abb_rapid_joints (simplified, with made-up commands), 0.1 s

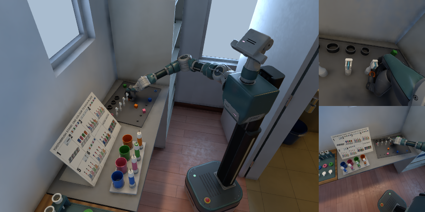R joints 38 73 -54 83 40 -55 94, 553 -537 5, 23 11 -97, 43 -90 0, 7, tips 18 31 107, 18 61 108, 7 43 67, -10 40 60, -21 40 54. Torso joints 714. Base. Camera 749 643 1002, -26 -70 -66, -94 33 2
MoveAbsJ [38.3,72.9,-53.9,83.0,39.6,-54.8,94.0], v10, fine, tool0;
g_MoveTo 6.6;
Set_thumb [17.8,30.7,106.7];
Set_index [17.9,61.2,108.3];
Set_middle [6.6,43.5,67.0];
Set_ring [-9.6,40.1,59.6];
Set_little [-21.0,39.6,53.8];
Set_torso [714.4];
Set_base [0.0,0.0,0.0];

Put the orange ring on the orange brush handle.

MoveAbsJ [38.3,72.8,-53.9,83.0,39.5,-54.8,94.1], v10, fine, tool0;
g_MoveTo 0.0;
Set_thumb [17.7,33.4,104.7];
Set_index [18.9,55.4,105.7];
Set_middle [6.6,43.5,64.5];
Set_ring [-9.6,41.1,57.0];
Set_little [-21.0,40.5,52.2];
Set_base [0.0,0.3,0.0];
